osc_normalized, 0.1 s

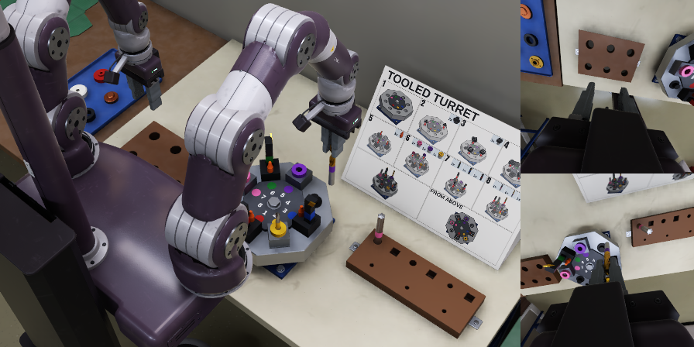R 465 -140 260, -1 -1 -100, 0 -100 1, 12. L 331 273 258, 0 0 -100, 1 -100 0, 45. Base. Camera -342 -682 1362, 46 43 -77, 64 -76 -4

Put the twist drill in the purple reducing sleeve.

[-0.008, 0.152, -0.001, -0.017, 0.000, -0.001, 1.00, 0.000, 0.000, 0.000, 0.000, 0.000, 0.000, 0.05, 0.000, 0.000, 0.000]
